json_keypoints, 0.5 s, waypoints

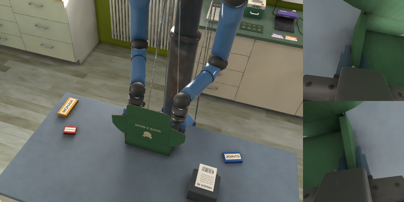R 478 -119 27, 47 0 -88, -1 -100 0, 13. L 478 100 27, 47 0 -88, 0 -100 0, 15. Base. Camera 1298 213 1133, -68 -19 -71, -31 95 4
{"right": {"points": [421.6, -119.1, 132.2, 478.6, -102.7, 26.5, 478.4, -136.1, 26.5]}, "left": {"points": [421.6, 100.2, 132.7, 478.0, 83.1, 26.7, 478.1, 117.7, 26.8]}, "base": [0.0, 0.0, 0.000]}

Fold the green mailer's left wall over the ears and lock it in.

{"right": {"points": [422.5, -118.3, 129.2, 482.3, -90.1, 25.0, 482.0, -147.0, 25.0]}, "left": {"points": [421.7, 101.2, 128.4, 481.0, 74.4, 24.0, 481.1, 128.4, 24.2]}, "base": [0.1, -0.2, 0.000]}
